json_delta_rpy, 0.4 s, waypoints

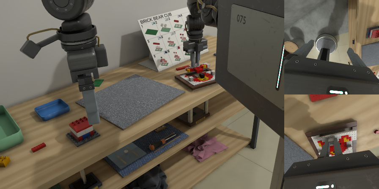R -40 -706 73, 0 0 -100, -98 -17 0, 15. L 484 -23 331, 0 0 -100, 0 -100 0, 110. Base. Camera 474 467 594, -17 -87 -47, -97 24 -8

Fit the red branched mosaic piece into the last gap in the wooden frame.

{"right": {"position": {"x": 0.4, "y": -0.2, "z": -7.4}, "rotation": {"roll": 0.0, "pitch": 0.0, "yaw": 0.1}, "grip": 0.00}, "left": {"position": {"x": 0.1, "y": 0.0, "z": -0.1}}}
